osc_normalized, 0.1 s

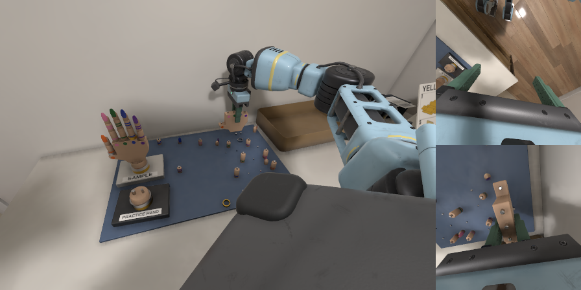R 498 -607 109, 0 0 -100, 79 -61 0, 25. L 322 173 367, 0 0 -100, 0 100 0, 110. Base. Head -52 40. Camera 177 -68 487, 47 -61 -64, -79 -61 0

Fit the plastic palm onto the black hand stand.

[0.009, 0.134, 0.044, 0.003, 0.003, -0.007, 0.98, 0.000, 0.000, 0.000, 0.000, 0.000, 0.000, -1.00, 0.000, 0.000, 0.000, 0.000, 0.000]
